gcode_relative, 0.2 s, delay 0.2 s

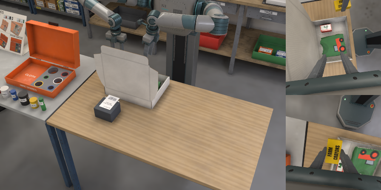R 448 -250 963, 0 -1 -100, -7 100 -1, 49. L 537 17 1091, 0 -18 -98, -100 1 0, 53. Base. Camera 1958 737 2183, -66 -35 -66, -45 89 -3

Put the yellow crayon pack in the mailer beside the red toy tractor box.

T1 G91 G1 X3.5 Y13.9 Z-11.1 A-0.3 B0.2 C-0.8 S39.6
T2 G91 G1 X6.3 Y17.0 Z10.9 A1.7 B0.2 C-0.2 S49.6
